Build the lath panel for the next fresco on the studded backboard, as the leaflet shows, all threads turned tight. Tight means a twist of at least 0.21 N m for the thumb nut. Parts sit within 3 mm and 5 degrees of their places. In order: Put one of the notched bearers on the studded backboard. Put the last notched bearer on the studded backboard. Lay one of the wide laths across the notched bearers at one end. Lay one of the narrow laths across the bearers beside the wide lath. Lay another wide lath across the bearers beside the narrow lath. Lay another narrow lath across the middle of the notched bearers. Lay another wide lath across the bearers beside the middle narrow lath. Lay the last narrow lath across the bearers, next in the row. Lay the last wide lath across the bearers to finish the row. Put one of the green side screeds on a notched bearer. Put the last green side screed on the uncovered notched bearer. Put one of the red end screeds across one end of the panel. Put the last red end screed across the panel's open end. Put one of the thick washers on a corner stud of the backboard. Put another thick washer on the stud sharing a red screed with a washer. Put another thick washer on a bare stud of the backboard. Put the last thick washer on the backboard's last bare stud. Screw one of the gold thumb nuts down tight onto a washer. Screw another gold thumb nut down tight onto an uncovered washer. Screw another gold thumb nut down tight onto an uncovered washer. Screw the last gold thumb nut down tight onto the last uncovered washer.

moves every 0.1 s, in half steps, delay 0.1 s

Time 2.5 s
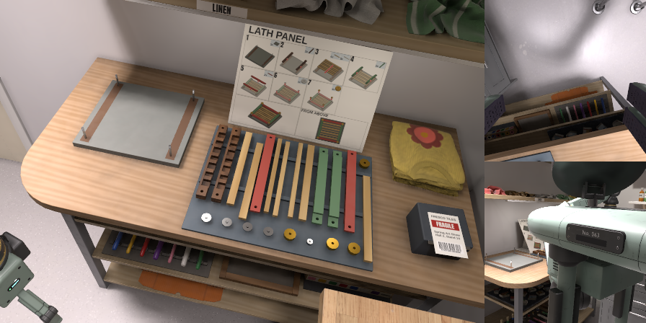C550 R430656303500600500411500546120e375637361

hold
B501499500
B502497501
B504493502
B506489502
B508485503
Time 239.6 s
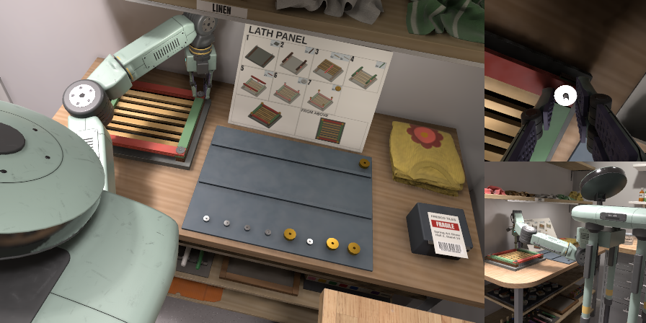C550 R486702483500600500598500522023e426665421

hold
hold
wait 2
R500500500500500500510
R500500500500500500507
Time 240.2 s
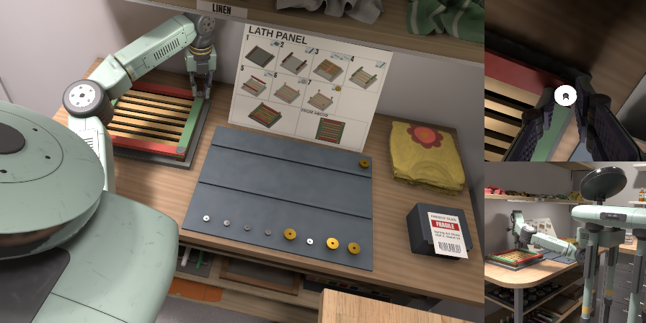C550 R486702483500600500598500522022e426665421

hold
hold
hold
hold
R500484500
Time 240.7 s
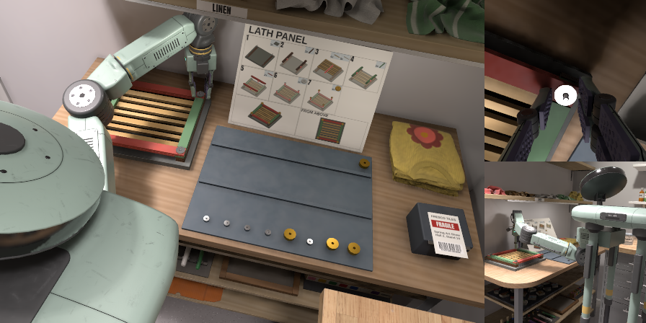C550 R486702483500600500598500522029e426665421

R502468495
R512460478
R524462458500500500514
R536472434
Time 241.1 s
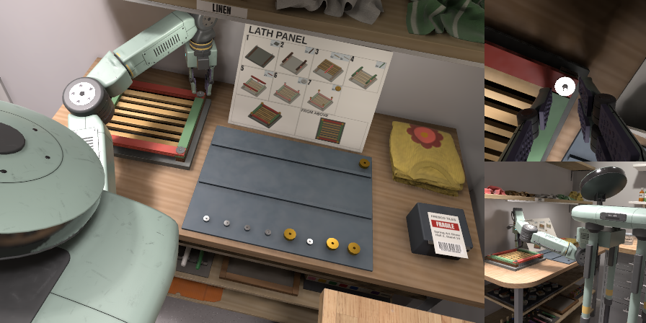C550 R487697481500600500598500522029e426662420

R544484417
R548494407
R554498400
R553500398
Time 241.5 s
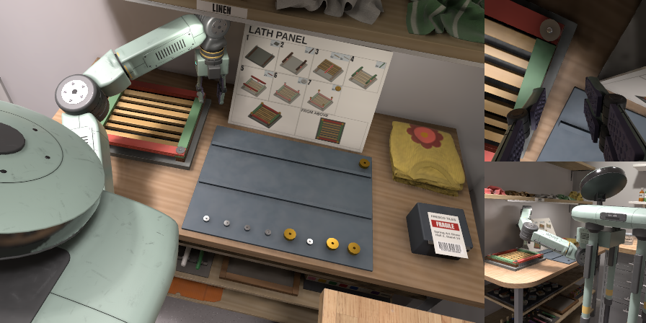C550 R496693465500600501598500522043e424659419

R553500398
R552500401
R555500397
R555500397e528492504
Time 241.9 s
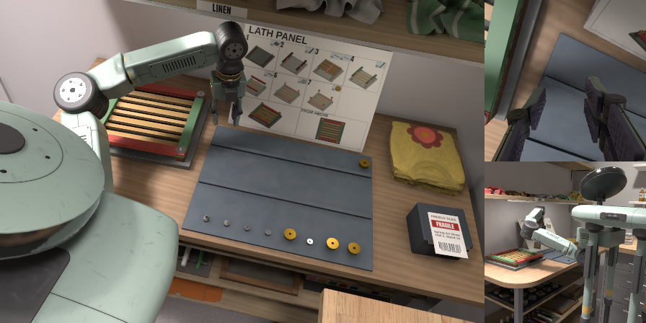C550 R508693443500600501598500522043e425656418

R554500400
R555502397
R553500398
R552500401
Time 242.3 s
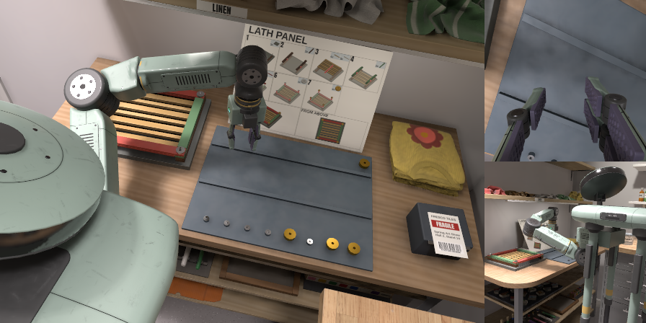C550 R519693422500600501598500522044e432653418

R552500401
R554500400e564486498
R555500397e578508507
R553500398e583508503
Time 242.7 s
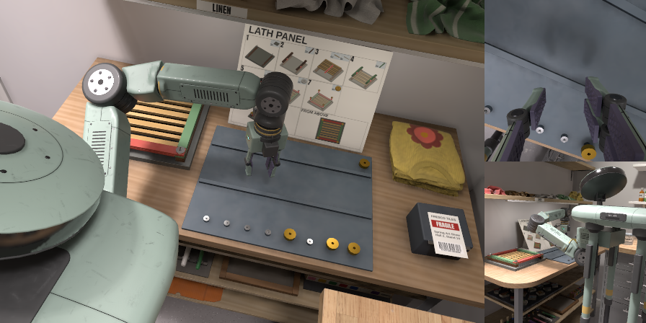C550 R532693397500600501598500522043e449649418

R553502403e581498493
R550502406e588510492
R546504412e583514492
R538512430e564504487
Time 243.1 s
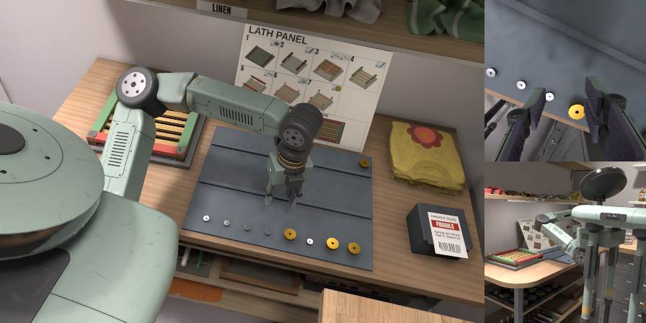C550 R542693379500600501598500522044e462650417

R529516445e546498486
R520520464
R511520480
R503512492
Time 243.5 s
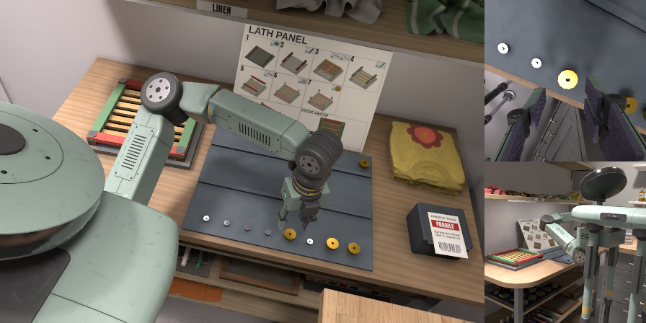C550 R549697366500600500598500522044e474650414

R501504497
hold
hold
R500514504500500500496
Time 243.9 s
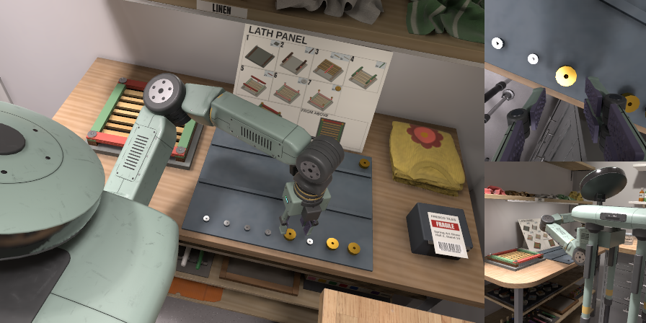C550 R549698365500600500598500522044e475651414

R497530510
R497544510
R499550509
R500542504
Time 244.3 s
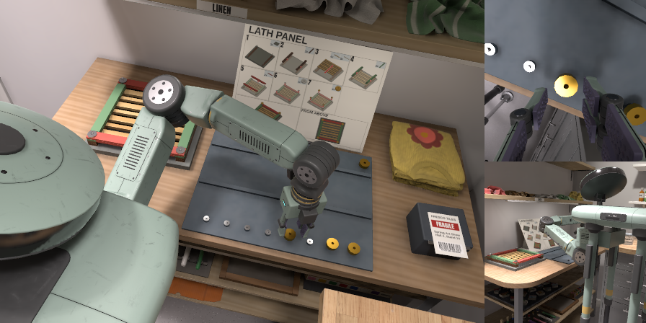C550 R549705367500600500598500522040e474653416

R499530503
R500514500
hold
hold
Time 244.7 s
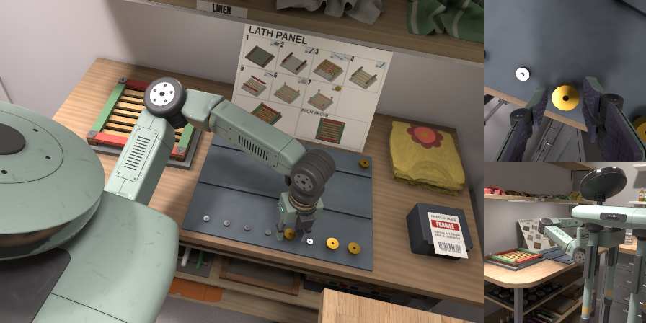C550 R549710368500600500598500522040e473656417

hold
R500500500500500500479
hold
hold
hold
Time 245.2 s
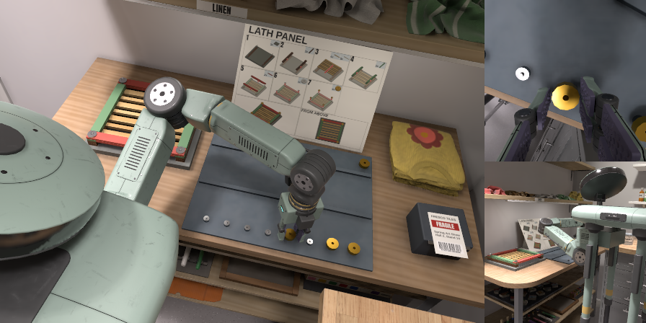C550 R549710368500600500598500522028e474656417

hold
hold
hold
hold
R500486500
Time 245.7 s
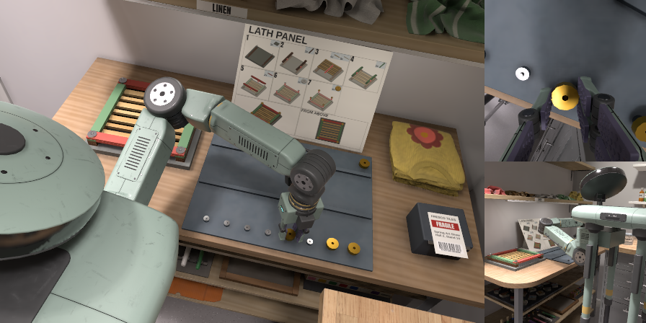C550 R549710368500600500598500522027e474656417

R498470501
R498452505500496500500e494484496
R495440513500490500500e490480496
R484438535500482500500
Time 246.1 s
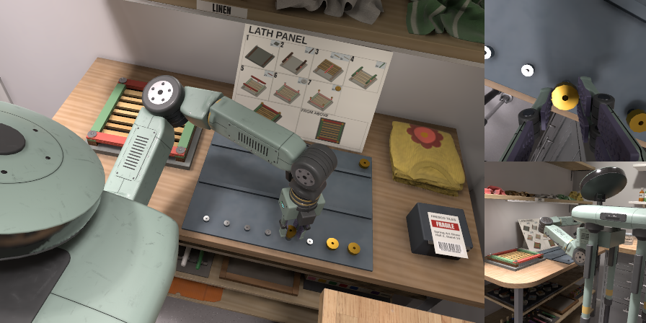C550 R549704368500600500597500523027e473653416

R471444557500476500500
R460464577500470500500
R455484592500466500500
R453498597501464502500
